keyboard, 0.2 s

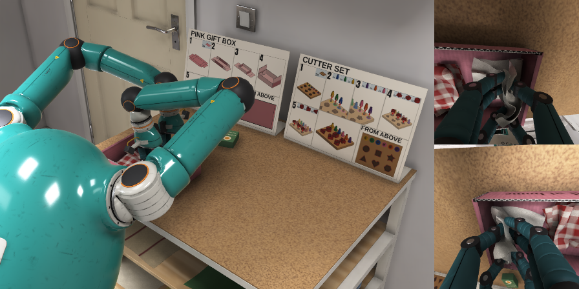R -169 826 1190, 22 98 0, -79 18 58, 0, tips 0 -8 146, 12 4 147, -12 3 148. L -123 829 1253, 10 98 -15, 80 -16 -58, 0, tips 0 9 147, 12 -6 148, -12 -7 148. Base. Camera 897, 0 53 85, 100 0 0

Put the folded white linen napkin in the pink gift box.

R> a2 f4 w1 l1 L> a2 f5 w1 k1 l1
